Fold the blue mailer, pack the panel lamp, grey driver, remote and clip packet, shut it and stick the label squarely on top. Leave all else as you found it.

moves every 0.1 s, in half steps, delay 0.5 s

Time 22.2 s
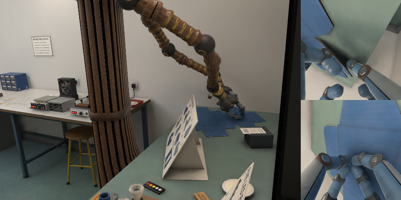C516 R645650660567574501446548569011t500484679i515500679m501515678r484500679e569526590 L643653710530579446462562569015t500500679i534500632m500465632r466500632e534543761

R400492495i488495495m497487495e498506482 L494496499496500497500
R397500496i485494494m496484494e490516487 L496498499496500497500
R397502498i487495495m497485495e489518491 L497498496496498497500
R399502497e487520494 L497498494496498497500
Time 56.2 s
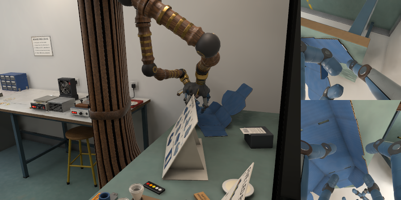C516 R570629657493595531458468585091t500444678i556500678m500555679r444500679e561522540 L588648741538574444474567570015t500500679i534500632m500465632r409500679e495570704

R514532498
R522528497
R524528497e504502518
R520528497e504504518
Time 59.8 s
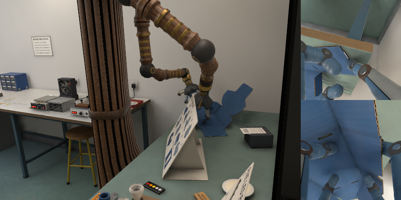C516 R575647656490594532461467586090t500445679i556500678m500555679r444500679e558529546 L588652737533585460467550580015t500500679i534500632m500465632r401500679e492571694

Rt500484502 L498478488
L498472486
L498466482
Rt500485503 L497462480491502495500e503500490
L497462478483502492500
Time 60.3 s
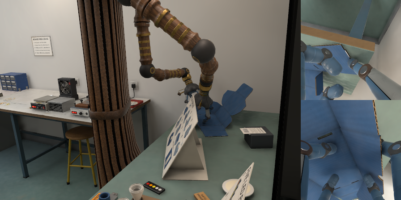C516 R575647656490594531462467586090t500445679i556500678m500555679r444500679e558529546 L588651736532586460467550580019t500504681i534500632m500465632r401500679e492571693

Rt500486503 L497464478476504489500
L497464474474504487500
L497456466481504492500
Rt500486503 L498450454492502497500
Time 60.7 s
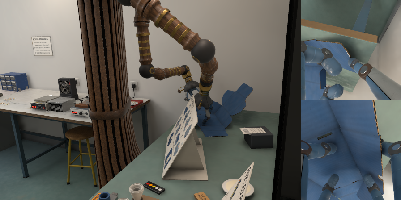C516 R575647656490594532461467586091t500445678i556500678m500555679r444500679e558529546 L588645735532586460467550580020t500505681i534500632m500465632r401500679e491571691

Rt500487503 L498450444
L499454450498502500500
L500466500500510500500
L501484554500518500500
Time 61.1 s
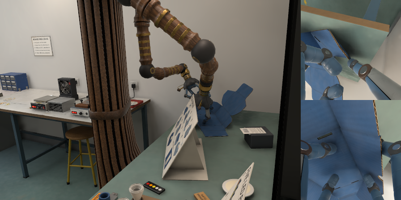C516 R575647656490594532461467586091t500445678i556500678m500555679r444500679e558529546 L588637731538577448472563573017t500502680i534500632m500465632r401500679e492571691

L504516574500524502500
L503546568501524504500
L501566552503522506500
L499574538503522506500
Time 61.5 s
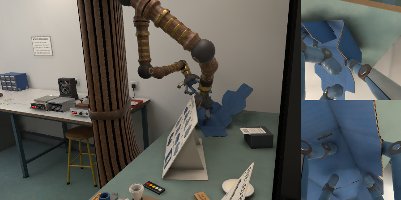C516 R575647656490594532461467586090t500446678i556500678m500555679r444500679e558529546 L587626721538575445474565571016t500501679i534500632m500465632r401500679e489570684

L495578523503524506500
L492574515505520505500
Rt500487503 L493546507504512503500
hold
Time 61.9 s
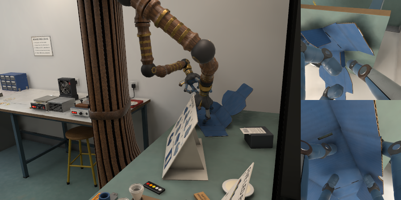C516 R575647656490594532461467586090t500446678i556500678m500555679r444500679e558529546 L588630734528576441484564575015t500500679i534500632m500465632r401500679e495571701

hold
Rt500487504
hold
hold
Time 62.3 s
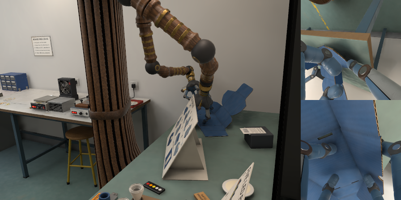C516 R575647656490594532461467586090t500445678i556500678m500555679r444500679e558529546 L587647740514577438495563577015t500500679i534500632m500465632r401500679e502568716

Rt500487503 L498516484
L495526466
L496512454
L496486454
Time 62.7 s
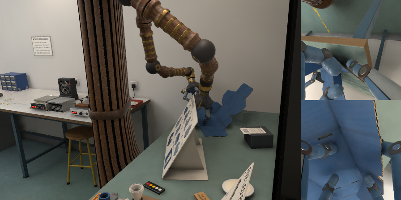C516 R575647656490594532461467586090t500446678i556500678m500555679r444500679e558529546 L586648740512578438496562578015t500500679i534500632m500465632r401500679e502568716

L495466460
Rt500487502 L494454471
L495450474
L494450471
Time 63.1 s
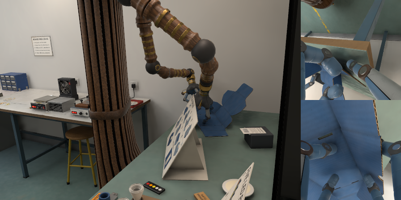C516 R575647656491594531461467586090t500446679i556500678m500555679r444500679e558529546 L586651738512578438496562578015t500500679i534500632m500465632r401500679e502569714

L493448465
L492448455498500500500
L495450446498498500500
L494454438498494500500e485500448
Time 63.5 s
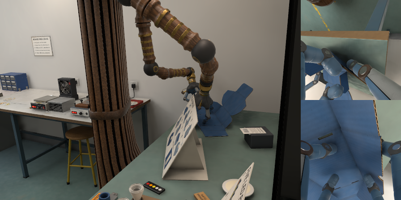C516 R575647656490594532461467586089t500446679i556500678m500555679r444500679e558529546 L585646729513578439496562578015t500500679i534500632m500465632r401500679e498570706

L493464436498484500500e481498430
L496474440496474501500
L495486444496468501500
L496492452496464499500
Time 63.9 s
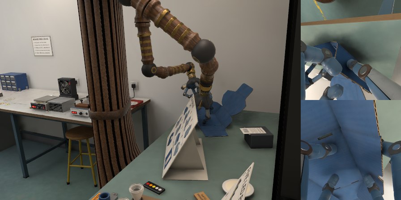C516 R575647656490594532461467586090t500446678i556500678m500555679r444500679e558529546 L584635721513578439495562579016t500501679i534500632m500465632r401500679e495571698

L496498454496464499500
L496502454498464500500
L496504454498464500500e479470406
L497498464498468500500
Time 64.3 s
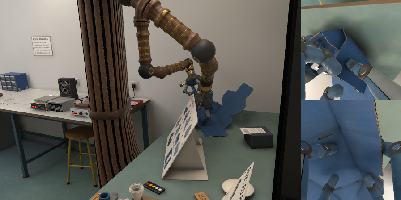C516 R575647656490594532461467586090t500446678i556500678m500555679r444500679e558529546 L583626708520578440486562577015t500500679i534500632m500465632r401500679e490570684

L502468502500490500500
L508440543502516500500
L518438572500528500500
L525454583500526500500
